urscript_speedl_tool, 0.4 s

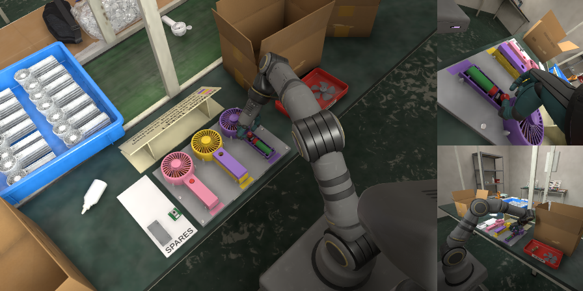R 0 885 633, -4 100 -3, -74 -5 -67, 13, tips 14 21 91, 14 57 91, 5 37 62. Base. Camera 922, -8 83 56, 100 10 0

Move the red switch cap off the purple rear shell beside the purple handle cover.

speedl(in_tool([0.002, 0.000, 0.009, 0.00, 0.00, 0.00]), a=5)
rq_move(215)
set_thumb([0.000, 0.000, 0.000])
set_index([0.000, 0.000, 0.000])
set_middle([0.000, 0.000, 0.000])
set_base([0.000, 0.000, 0.000])
